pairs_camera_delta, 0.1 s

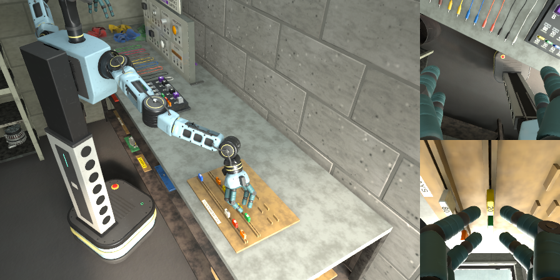R 115 234 1175, 21 94 25, 87 -30 38, 21, tips 18 -18 131, 19 19 131, -19 19 131, -19 -18 131. L -577 -675 1735, -1 78 63, 82 37 -44, 112, tips 19 66 131, 19 -66 131, -19 -66 131, -19 66 131. Base. Camera 1828, 1 -78 -63

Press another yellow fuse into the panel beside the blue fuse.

R: position x=+0 y=+6 z=+5 grip=-8 thumb thumb_x=+0 thumb_y=+5 thumb_z=+0 index index_x=+0 index_y=-4 index_z=+0 middle middle_x=+0 middle_y=-4 middle_z=+0 ring ring_x=+0 ring_y=+5 ring_z=+0 | L: position x=+0 y=+0 z=+0 | base forward=+0 left=+0 turn_left=+0.0
